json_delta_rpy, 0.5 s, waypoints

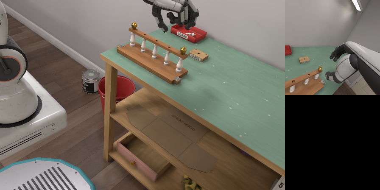R 640 -127 1068, 40 -9 -91, 63 -69 35, 61, tips 21 25 176, 34 107 178, 8 107 178, -14 57 93, -31 55 84. Camera -98 -655 1462, 58 50 -64, 72 -69 11

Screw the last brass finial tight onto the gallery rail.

{"done": true}
